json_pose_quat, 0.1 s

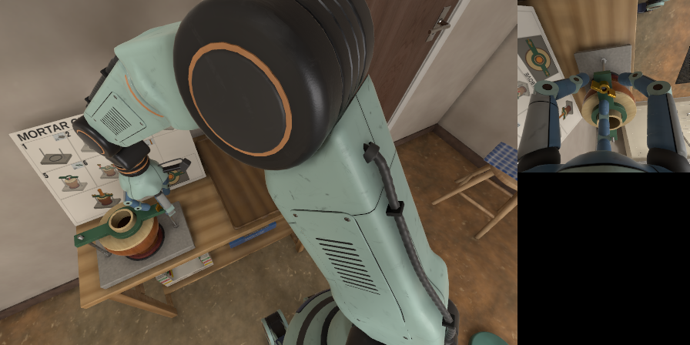R 397 301 173, -1 0 -100, -83 56 1, 50, tips 0 -33 147, 28 16 146, -29 17 146. Base. Camera 39 183 706, 54 -22 -82, -38 -93 0
{"arm": {"position": [0.397, 0.301, 0.173], "rotation": [0.002, 0.470, -0.882, -0.003], "gripper": 0.050, "thumb": [0.000, -0.033, 0.147], "index": [0.028, 0.016, 0.146], "middle": [-0.029, 0.017, 0.146]}, "base": [0.000, 0.000, 0.000]}

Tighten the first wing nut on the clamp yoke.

{"arm": {"position": [0.397, 0.300, 0.174], "rotation": [0.000, 0.610, -0.793, 0.000], "gripper": 0.031, "thumb": [0.000, -0.021, 0.147], "index": [0.018, 0.011, 0.146], "middle": [-0.020, 0.011, 0.146]}}
